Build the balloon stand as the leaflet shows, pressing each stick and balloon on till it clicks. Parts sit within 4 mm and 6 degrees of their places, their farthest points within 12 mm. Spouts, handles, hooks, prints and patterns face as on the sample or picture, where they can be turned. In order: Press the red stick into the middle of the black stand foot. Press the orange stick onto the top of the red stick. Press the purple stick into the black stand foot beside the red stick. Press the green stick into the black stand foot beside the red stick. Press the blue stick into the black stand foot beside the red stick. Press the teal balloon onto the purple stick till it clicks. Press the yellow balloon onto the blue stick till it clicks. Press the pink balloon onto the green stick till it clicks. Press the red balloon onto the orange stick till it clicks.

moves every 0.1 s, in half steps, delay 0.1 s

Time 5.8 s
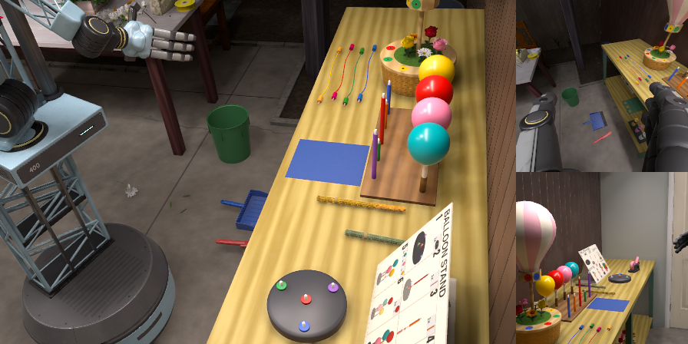C541 R409677612551547573579507440152t500408676i530590678m500590678r470590678e286570569

hold
B504500500
B513500500
B526500500
B538500500
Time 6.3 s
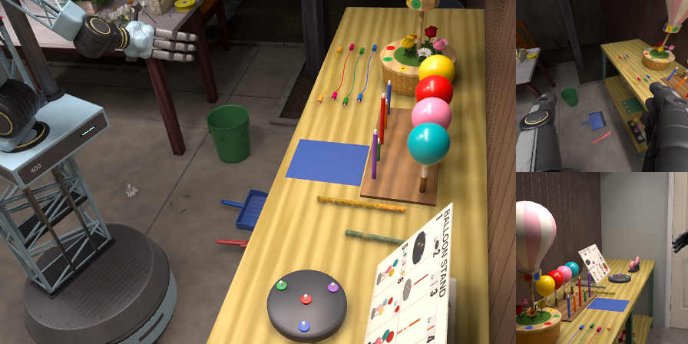C541 R413677609551547572579507440152t500408676i530590678m500590678r470590678e290570566

B549500499
B557500499
B562500499
B564500500
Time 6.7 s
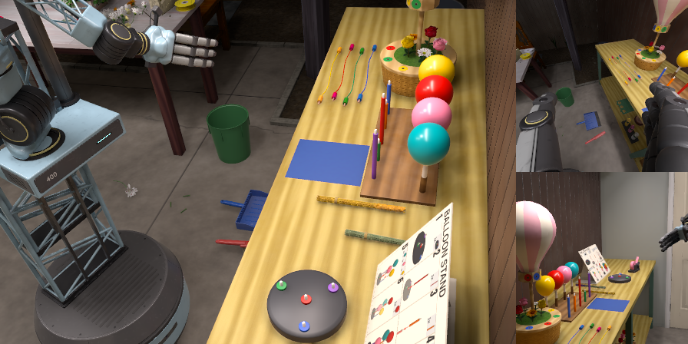C541 R429677597551547572579507440152t500408676i530590678m500590678r470590678e303570557

B564500500
B562500500
B556500499
B547500499
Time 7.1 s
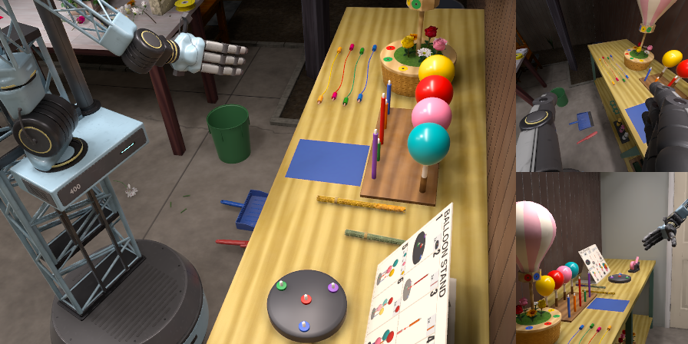C541 R451677582551547572579508440152t500408676i530590678m500590678r470590678e325570541

B536500499
B524500500
B511500500
hold
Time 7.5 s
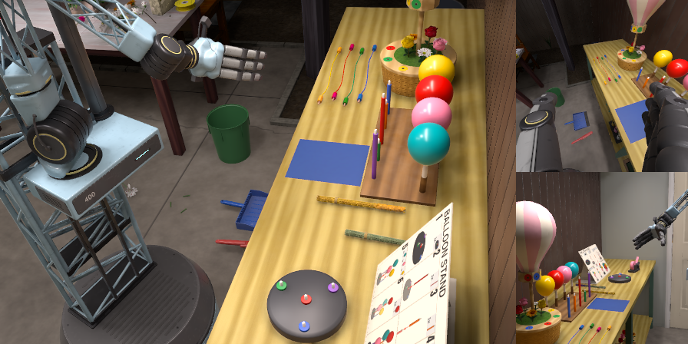C541 R462677573551547573579508440152t500408676i530590678m500590678r470590678e338570532

hold
hold
hold
hold
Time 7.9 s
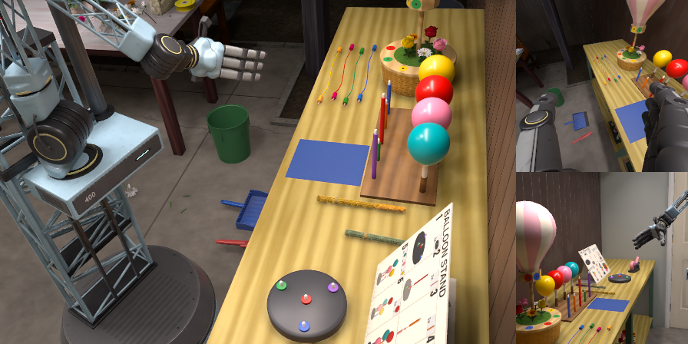C541 R462677573551547572579508439152t500408676i530590678m500590678r470590678e339570531

hold
Ri500505498r500505498
Ri500516492r500516492
Ri500522488r500522488
Ri500523486r500523486
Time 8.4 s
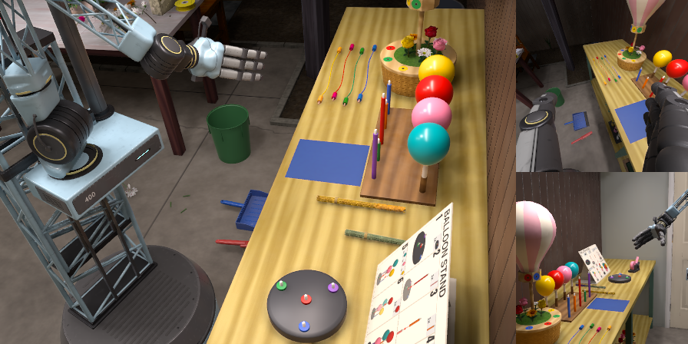C541 R462677574551547572579507439152t500408676i530600674m500590678r470600674e339570531

Ri500516489r500516489
Ri500513490r500513490
hold
Ri500505496r500505496
